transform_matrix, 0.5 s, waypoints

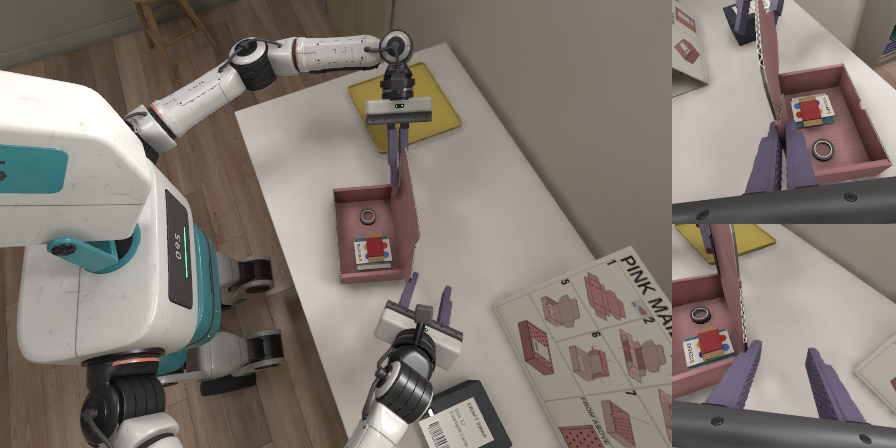R 583 -140 143, 46 61 -65, 80 -60 1, 55. L 584 99 148, -12 -76 -64, -99 15 0, 6. Base. Camera 401 -265 863, 4 38 -93, 98 -20 -4
right matrix: 0.383 0.804 0.456 0.583 0.523 -0.595 0.610 -0.140 0.761 0.006 -0.648 0.143; gripper: 0.055
left matrix: -0.096 -0.988 -0.121 0.584 -0.636 0.155 -0.756 0.099 0.766 0.004 -0.643 0.148; gripper: 0.006
base: 0.000 0.000 0.000

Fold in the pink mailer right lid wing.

right matrix: 0.194 0.954 0.228 0.555 0.620 -0.299 0.726 -0.081 0.761 0.000 -0.649 0.147
left matrix: -0.090 -0.990 -0.113 0.586 -0.638 0.144 -0.757 0.098 0.765 0.004 -0.644 0.149; gripper: 0.000
base: 0.000 0.000 0.001
